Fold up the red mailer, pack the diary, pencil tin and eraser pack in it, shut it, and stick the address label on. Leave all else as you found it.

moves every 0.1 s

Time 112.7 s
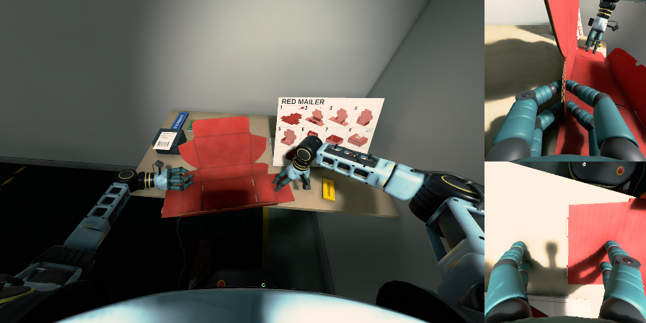C552 R551648338498600500401498486112t519434631i519566631m481565631r481434632e601573284 L443643342592529525531479407000t519505630i519493630m481494630r481507630e402602256 E500552

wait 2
Rm500493503 Lt500481489i500533477m500528481r500468477
Rt500502500 Lt500492496i500515492m500513493r500485492
Rr500501500 Lt500501500i500499500m500499500r500501500
Rm500493502 Lt500503500i500497500m500497500r500503500
Ri500493503 Lt500504500i500496500m500496500r500504500
Lt500515500i500486500m500486500r500514500
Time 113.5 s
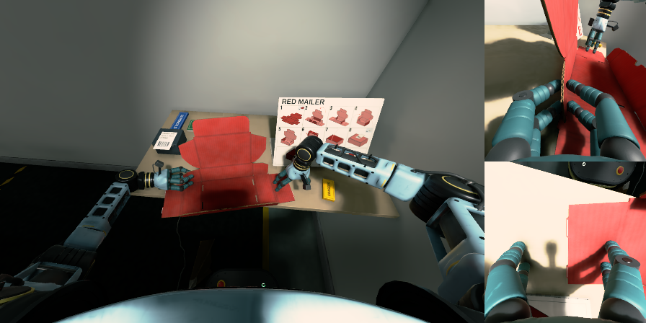C552 R551648338498600500401498486112t519434631i519566631m481565632r481434631e602573284 L443643342592529525532479407003t519509630i519489631m481491630r481510631e402602257 E500552

Ri500493502m500494502 Lt500526500i500473500m500474500r500526500
Lt500532500i500466500m500466500r500534500
Lt500526500i500474500m500472500r500527500
hold
Lm500488500
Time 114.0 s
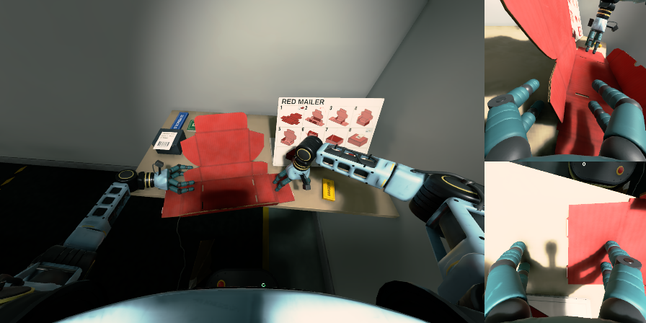C551 R551648338498600500401498486112t519434631i519566631m481565631r481434631e602573285 L443642342592529525531480407076t519546631i519454631m481459631r481545631e402602257 E500552

Rt499501501m500495502 Lm500490500
Lm500490499
Lm500490499
Rt500501501 L500501500500500501500m500489499
R502502499 L492500501502504508500
R502497499 L482497502506510517500m500490498
R502491499r500500499 L474495503509515525500
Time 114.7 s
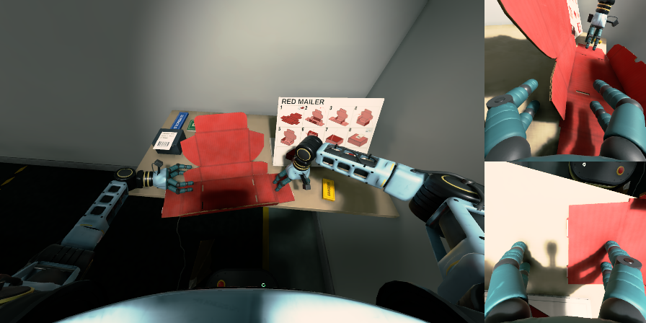C552 R551648338498600500401498487112t518435632i519565631m481565632r481435631e601572284 L441642342591534523529484406079t519548631i519452631m481449631r481548631e400600257 E500552

R500486499i500494503m500495501r500499500 L471493502511518528500m500497499
R487486499m500497501 L472492500511519530500m500504501
R469490499t500499499i500503499m500503499 L473492498512519530500m500506501
R454496499i500506498m500505498 L475493497512519530500
R446499500 L477494497513520530500m500503500
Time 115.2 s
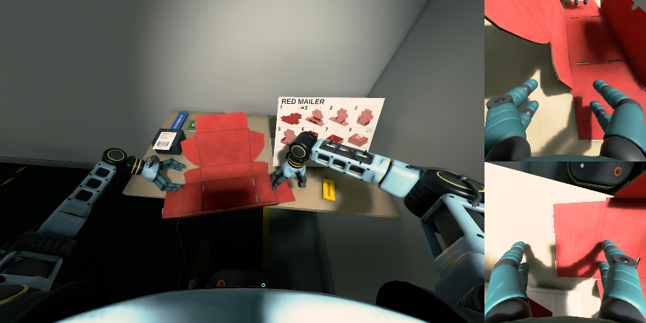C552 R544644338500600499401500486112t518434631i519563633m481563632r481434631e598572287 L430640341575566509507507400080t519548631i519452631m481450631r481548631e393592261 E500552

R444500501 L479495497513521529500
R444500501 L481495497513522528500
R444500500i500501499 L484496499512524526500
R444500500e457504518 L487497503511527523500
R444500500e455502516 L491499507510530520500
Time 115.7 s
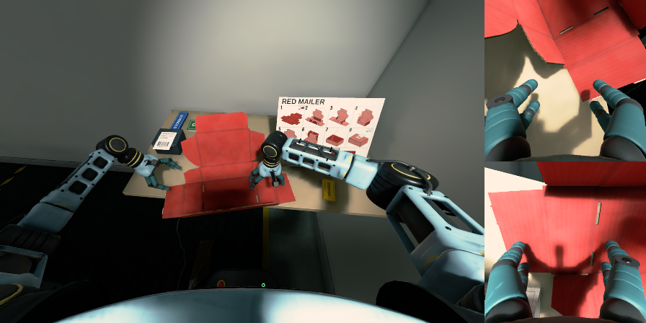C552 R524644338500600499401500486112t518434631i519566631m481566631r481434631e582576294 L422640341550586504475519405080t519548631i519452631m481451631r481548631e389586262 E500552

R444500501 L494500511508532517500
R444499501 L496501512507533515500
R446500500 L496501513507533515500
R459502499 L497501513507534515500
R476506499 L497501512507534515500
